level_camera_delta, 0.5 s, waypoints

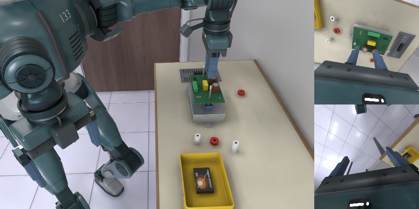R -178 378 279, 0 100 0, 67 0 74, 110. L 146 405 613, 0 100 -1, -1 1 100, 41. Base. Camera 1325, -2 66 75, 100 3 0

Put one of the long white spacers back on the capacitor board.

R500500500 L536516382500500500500
